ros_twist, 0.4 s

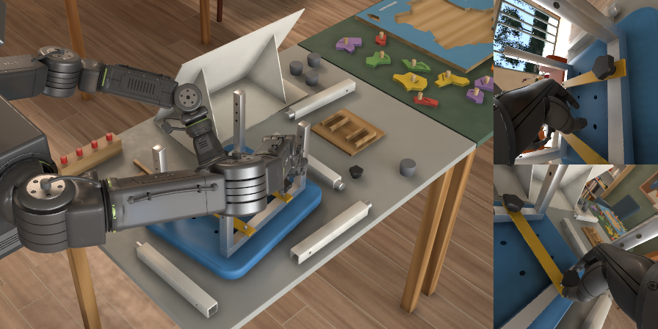R 667 -143 93, 0 0 -100, 89 46 0, 20, tips 12 14 104, 12 55 105, 6 38 53, -9 35 47, -18 35 43. L 574 -17 80, 35 -24 -91, 58 82 0, 11, tips 13 -23 105, 13 -56 105, 5 -36 63, -8 -34 56, -18 -33 50. Base. Camera -219 -962 1203, 51 55 -66, 74 -68 1

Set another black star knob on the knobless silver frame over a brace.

right_twist: {linear: {x: -0.001, y: 0.000, z: -0.013}, angular: {x: 0.00, y: 0.00, z: 0.00}}
right_gripper: {position: 0.004}
right_thumb: {thumb_x: 0.000, thumb_y: 0.000, thumb_z: 0.000}
right_index: {index_x: 0.000, index_y: 0.000, index_z: 0.000}
right_middle: {middle_x: 0.000, middle_y: 0.000, middle_z: 0.000}
right_ring: {ring_x: 0.000, ring_y: 0.000, ring_z: 0.000}
right_little: {little_x: 0.000, little_y: 0.000, little_z: 0.000}
left_twist: {linear: {x: 0.000, y: 0.000, z: 0.000}, angular: {x: 0.00, y: 0.00, z: 0.00}}
left_gripper: {position: 0.011}
left_thumb: {thumb_x: 0.000, thumb_y: 0.000, thumb_z: 0.000}
left_index: {index_x: 0.000, index_y: 0.000, index_z: 0.000}
left_middle: {middle_x: 0.000, middle_y: 0.000, middle_z: 0.000}
left_ring: {ring_x: 0.000, ring_y: 0.000, ring_z: 0.000}
left_little: {little_x: 0.000, little_y: 0.000, little_z: 0.000}
cmd_vel: {linear: {x: 0.000, y: 0.000}, angular: {z: 0.000}}
